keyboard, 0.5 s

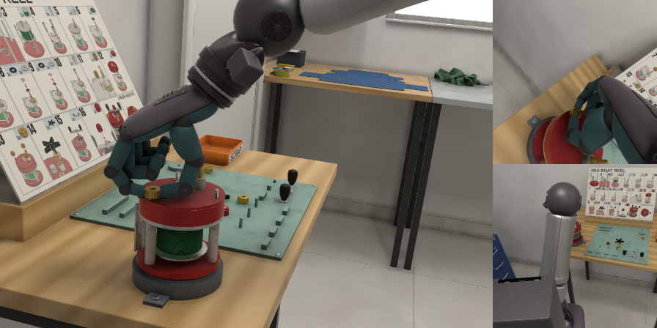R -86 237 599, 0 100 0, -100 0 -6, 4, tips 18 33 106, 18 60 107, 6 44 73, -10 40 65, -21 39 59. Base. Camera 339, 3 29 96, 100 -8 0

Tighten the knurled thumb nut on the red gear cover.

> d1 e10 x4 thumb 2 8 -5 index 2 -8 -5 middle 0 0 -4 ring 0 0 -4 little 0 1 -3
